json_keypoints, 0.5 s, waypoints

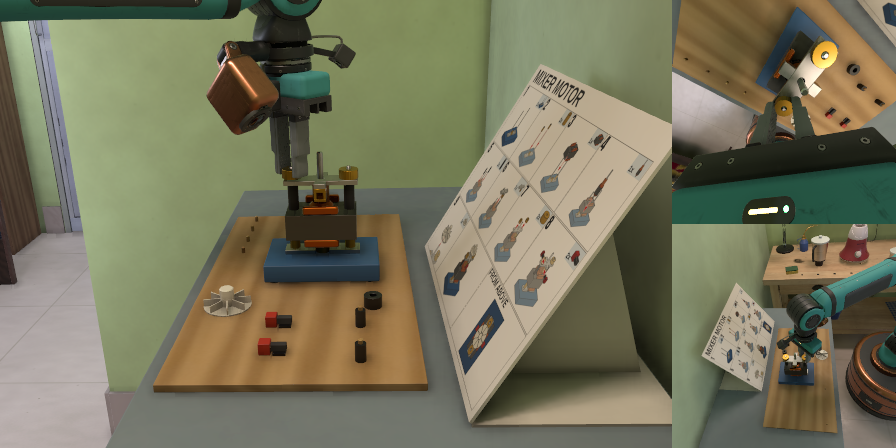R 678 315 154, 0 0 -100, 67 -75 0, 22. Camera 691 -532 379, 5 94 -34, 100 -6 -3
{"arm": {"points": [677.4, 314.7, 274.1, 663.6, 330.3, 154.0, 691.9, 298.7, 154.2]}}

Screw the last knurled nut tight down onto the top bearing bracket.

{"arm": {"points": [677.1, 314.2, 274.7, 659.8, 333.4, 154.6, 694.6, 294.3, 154.8]}}
